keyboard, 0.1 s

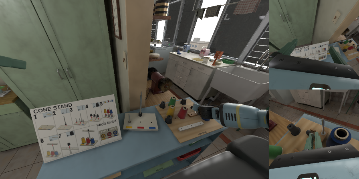R 512 524 508, 42 56 71, 86 0 -51, 7. L -340 68 222, 9 53 84, 99 5 -14, 110. Base. Head -17 34. Camera 601, 0 56 83, 100 0 0

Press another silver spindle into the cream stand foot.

R> x7
